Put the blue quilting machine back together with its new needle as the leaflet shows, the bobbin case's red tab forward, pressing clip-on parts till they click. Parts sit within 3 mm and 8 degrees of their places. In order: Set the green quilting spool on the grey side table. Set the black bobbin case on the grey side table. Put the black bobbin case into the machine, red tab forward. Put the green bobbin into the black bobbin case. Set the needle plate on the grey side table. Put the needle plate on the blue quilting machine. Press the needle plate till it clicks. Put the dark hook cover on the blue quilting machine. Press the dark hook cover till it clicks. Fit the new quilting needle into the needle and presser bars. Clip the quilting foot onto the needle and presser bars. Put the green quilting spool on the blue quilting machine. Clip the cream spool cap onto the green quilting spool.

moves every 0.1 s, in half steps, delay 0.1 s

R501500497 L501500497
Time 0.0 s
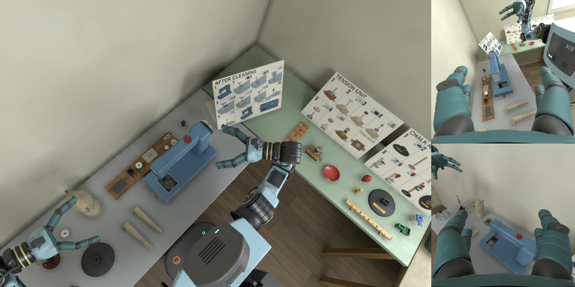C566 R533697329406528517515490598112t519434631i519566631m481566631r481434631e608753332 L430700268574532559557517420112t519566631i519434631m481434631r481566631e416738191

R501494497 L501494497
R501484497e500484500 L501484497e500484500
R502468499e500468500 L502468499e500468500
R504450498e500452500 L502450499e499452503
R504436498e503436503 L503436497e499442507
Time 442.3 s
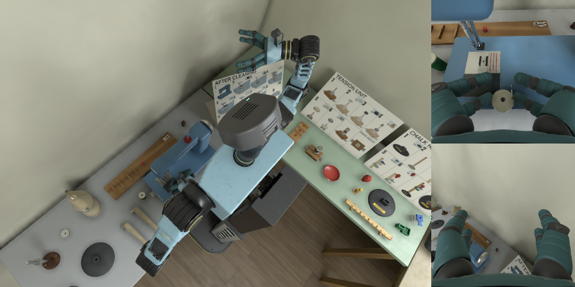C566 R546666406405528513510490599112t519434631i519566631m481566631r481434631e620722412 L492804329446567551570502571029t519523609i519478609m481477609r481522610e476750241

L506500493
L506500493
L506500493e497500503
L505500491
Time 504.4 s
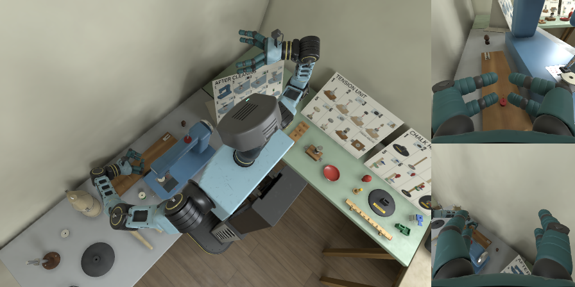C566 R546666405405528513510490599112t519434631i519566631m481566631r481434631e621722411 L450803352577535554557500418013t519515609i519485609m481485609r481515609e452742276

hold
L501500497500500500500
hold
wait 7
L504508500
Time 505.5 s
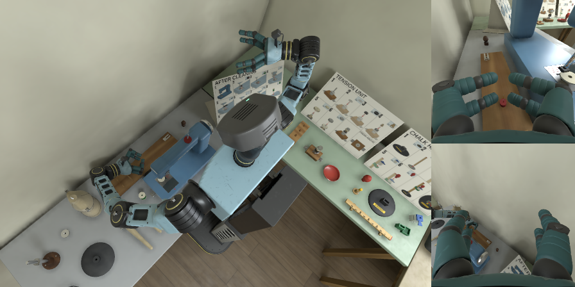C566 R546666405405528513510490599112t519434631i519566631m481566631r481434631e621722411 L450803352578534553556500417013t519515609i519485609m481485609r481515609e452742277

L509518501
L512528504
L512530504
L508524503
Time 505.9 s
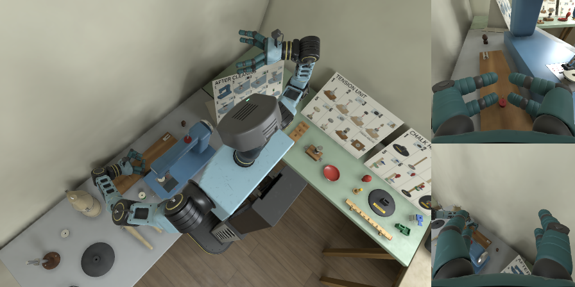C566 R546666405405528513510490599112t519434631i519566631m481566631r481434631e621722411 L451806353578534553556500417013t519515609i519485609m481485609r481515609e454743280

L505518502
L504512500
L504508498
L504506498
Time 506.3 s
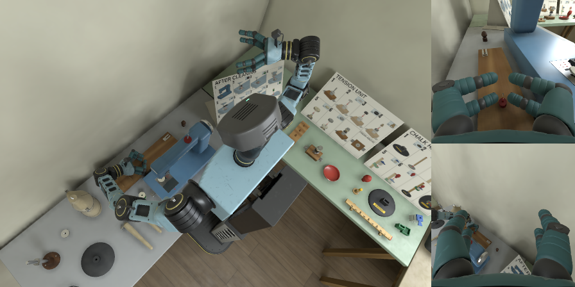C566 R546666405405528513510490599112t519434631i519566631m481566631r481434631e621722411 L452809354578534553556500417013t519515609i519485609m481485609r481515609e455744283

L502506499
hold
hold
hold
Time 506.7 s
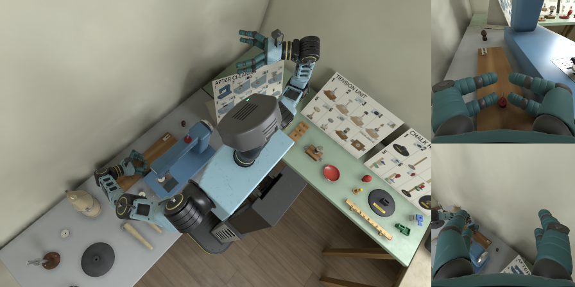C566 R546666405405528513510490599112t519434631i519566631m481566631r481434631e621722411 L452810354578534553556500417013t519515609i519485609m481485609r481515609e455744284

L501500497
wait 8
L502496499
hold
L502498499
L501500497
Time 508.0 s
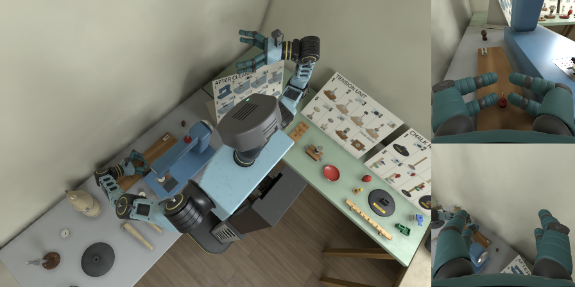C566 R546666405405528513510490599112t519434631i519566631m481566631r481434631e621722411 L452810354578534553556500417013t519515609i519485609m481485609r481515609e455744284

hold
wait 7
Lt500495500i500505500m500505500r500495500
hold
Lt500495500i500505500r500495500
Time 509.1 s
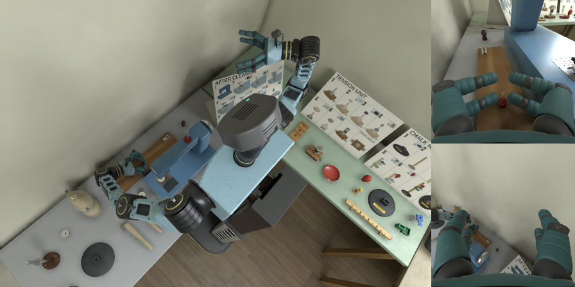C566 R546666405405528513510490599112t519434631i519566631m481566631r481434631e621722411 L452810354578534553556500417012t519514609i519486609m481486609r481514609e455744284

Lt500495500i500505500m500505500r500495500
Lt500495500i500505500m500505500r500495500
Lt500495500i500505500r500495500
Lt500500499i500501500m500501500r500499500
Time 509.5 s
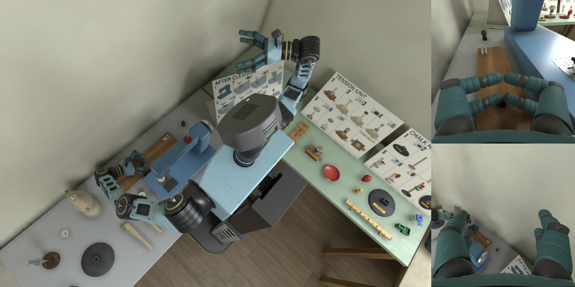C566 R546666405405528513510490599112t519434631i519566631m481566631r481434631e621722411 L452810354578534553556500417000t519507609i519492609m481492609r481507609e455744284

Lt500500499i500502498m500501498r500498498
hold
Lt500498499m500502498
Lt500499499i500501499
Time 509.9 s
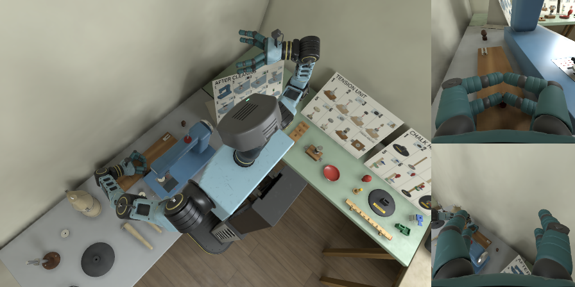C566 R546666405405528513510490599112t519434631i519566631m481566631r481434631e621722411 L452810354578534553556500417000t519507609i519493609m481492609r481507609e455744284

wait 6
Lt500505504i500502501
Lt500506504
Lt500506504i500496502
Lt500506503i500496502
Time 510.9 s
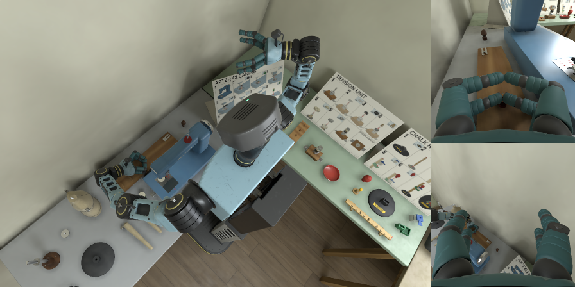C566 R546666405405528513510490599112t519434631i519566631m481566631r481434631e621722411 L452810354578534553556500417000t519510611i519494609m481492608r481507609e455744284

Lt500505503i500496502
Lt500504503i500496502
Li500496502
Lt500502502i500496502
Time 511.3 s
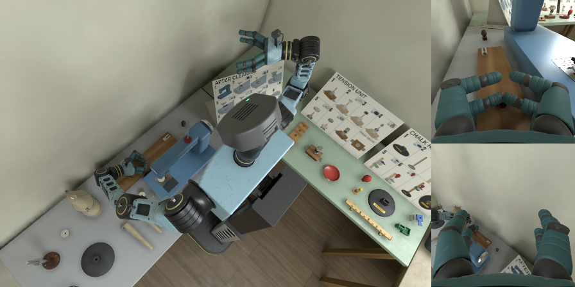C566 R546666405405528513510490599112t519434631i519566631m481566631r481434631e621722411 L452810354578534553556500417010t519516615i519490611m481492608r481507609e455744284

Lt500502502i500496502
hold
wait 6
L501494497
L501490497
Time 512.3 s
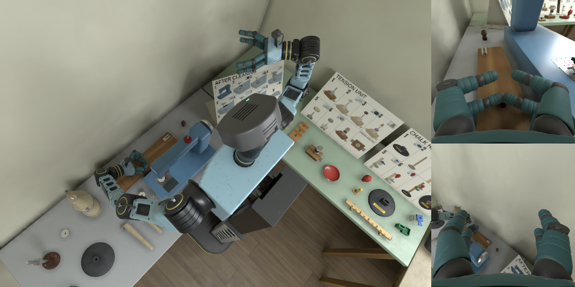C566 R546666405405528513510490599112t519434631i519566631m481566631r481434631e621722411 L452810354578534553556500417018t519519618i519485614m481492608r481507609e455744284

L501486497
L502484499
L502484499
L501482497
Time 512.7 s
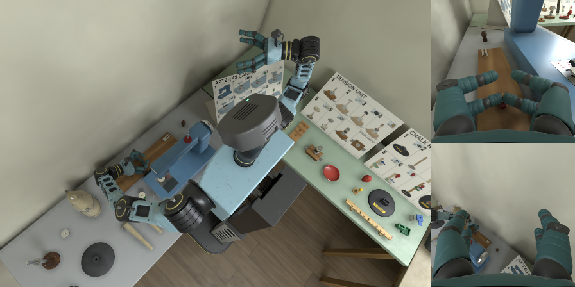C566 R546666405405528512510490599112t519434631i519566631m481566631r481434631e621722411 L452808354578534553556500417018t519519618i519485614m481492608r481507609e455744282

L501474497502500499500e488490475
L501464497
L499456498
L501454497
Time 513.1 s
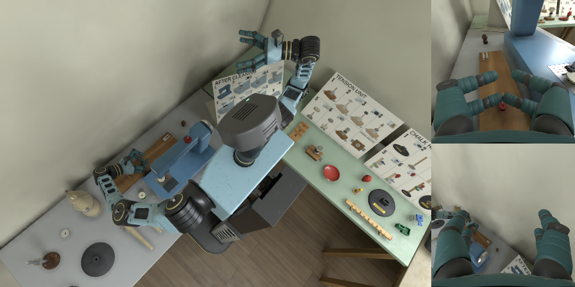C566 R546666405405528512510490599112t519434631i519566631m481566631r481434631e621722411 L452805354577534553556500417018t519519618i519485614m481492608r481507609e453743278

L501452497
L501454497
L501466497
hold
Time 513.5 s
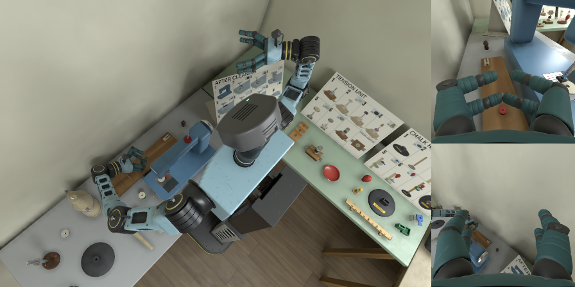C566 R546666405405528512510490599112t519434631i519566631m481566631r481434631e621722411 L452797354577534553556500417018t519519618i519485614m481492608r481507609e451741272

hold
hold
hold
hold
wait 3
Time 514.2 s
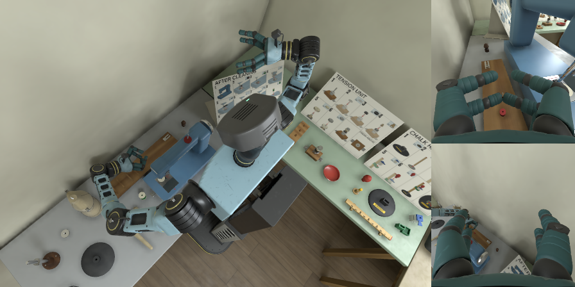C566 R546666405405528513510490599112t519434631i519566631m481566631r481434631e621722411 L452795354578534553556500417018t519520619i519486614m481492608r481507609e450740271

hold
Lt500502502i500502501
hold
Lt500502502i500497502
Lt500502502
Lt500502502i500496502
Lt500502502i500497502
Lt500503502
Lt500503502i500497502
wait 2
